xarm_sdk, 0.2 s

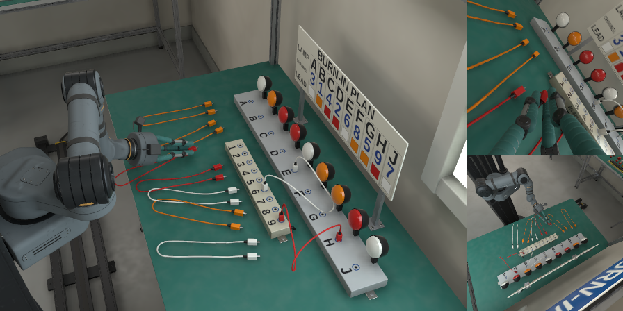R 570 91 861, 88 -17 -44, 44 -3 90, 17. Base. Camera -146 -888 1945, 50 54 -68, 72 -69 -2
arm.set_servo_cartesian([570.4, 91.4, 861.4, 115.9, 2.4, 80.6])
arm.set_gripper_position(111)
base.move(0.0, 0.0, 0.0)

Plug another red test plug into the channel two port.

arm.set_servo_cartesian([578.9, 91.0, 886.2, 117.2, 6.2, 97.0])
arm.set_gripper_position(52)
